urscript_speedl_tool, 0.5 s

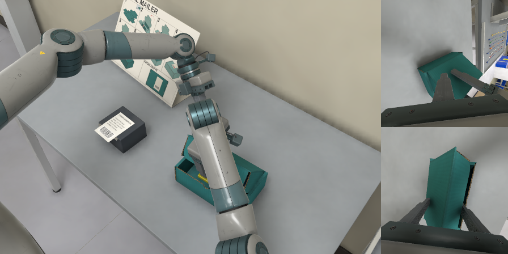R 60 917 673, 14 97 20, -59 24 -77, 94. L 52 882 774, 35 77 -54, 56 -63 -54, 0. Base. Camera 1038, -1 75 66, 100 1 0

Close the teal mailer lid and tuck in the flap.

speedl(in_tool([0.001, 0.000, 0.000, 0.00, 0.00, 0.00]), a=5) # right
rq_move(72) # right
speedl(in_tool([-0.085, 0.000, 0.021, -0.01, -0.18, -0.15]), a=5) # left
rq_move(255) # left
set_base([0.000, 0.000, 0.000])
